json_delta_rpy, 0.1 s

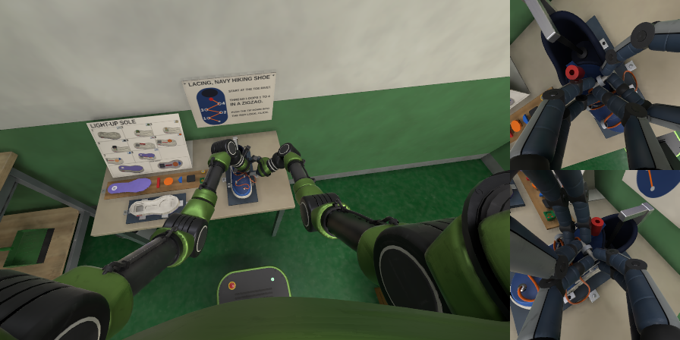R 635 -49 123, 54 62 -57, 84 -47 28, 1, tips 0 -10 145, 12 6 146, -12 12 147. L 625 -10 132, 41 2 -91, -56 -78 -27, 0, tips 0 5 145, 12 -8 148, -12 0 145. Base. Head -8 60. Camera 101 -11 1003, 49 -7 -87, -14 -99 0

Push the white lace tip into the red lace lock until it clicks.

{"right": {"grip": 0.00, "thumb": {"thumb_x": 0.0, "thumb_y": 1.2, "thumb_z": -0.1}}, "left": {"position": {"x": 0.6, "y": -0.1, "z": -0.8}}}
